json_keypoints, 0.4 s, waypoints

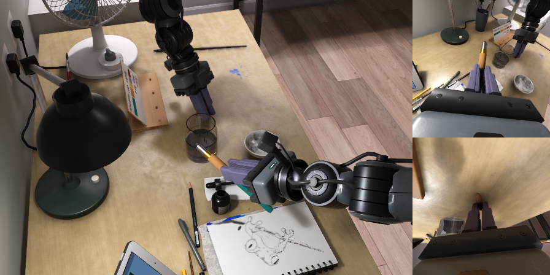R 322 -203 19, -19 43 -88, -92 -40 0, 10. L 409 89 145, 38 -80 -46, -90 -43 -1, 12. Base. Camera 690 576 799, -30 -64 -71, -90 44 -1
{"right": {"points": [344.1, -254.2, 125.4, 335.8, -196.6, 19.4, 307.9, -208.7, 19.4]}, "left": {"points": [363.5, 185.2, 200.4, 394.4, 82.1, 144.8, 423.7, 95.9, 145.0]}, "base": [0.0, 0.0, 0.000]}

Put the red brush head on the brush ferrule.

{"right": {"points": [347.6, -262.2, 176.9, 335.9, -205.6, 71.3, 317.5, -213.7, 70.9]}, "left": {"points": [363.5, 185.1, 200.2, 399.8, 84.6, 144.7, 418.3, 93.3, 144.9]}, "base": [-0.1, 0.3, 0.000]}
